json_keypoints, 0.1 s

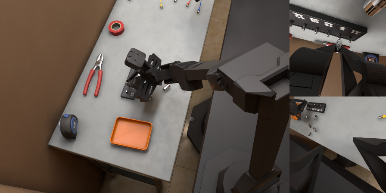R 313 -92 144, 27 51 -81, 56 -77 -30, 66. L 449 239 50, 78 -1 -63, 1 100 -1, 11. Camera 235 586 735, 19 -40 -89, -95 -29 -8
{"right": {"points": [280.1, -153.2, 241.6, 288.9, -58.3, 156.9, 336.8, -124.9, 131.0]}, "left": {"points": [356.0, 240.9, 125.2, 449.5, 254.8, 49.7, 449.2, 223.5, 50.0]}}

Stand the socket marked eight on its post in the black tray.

{"right": {"points": [280.2, -153.1, 241.7, 289.1, -58.1, 157.2, 336.8, -124.8, 131.1]}, "left": {"points": [355.8, 240.8, 123.6, 449.4, 252.4, 48.2, 449.0, 224.9, 48.5]}}
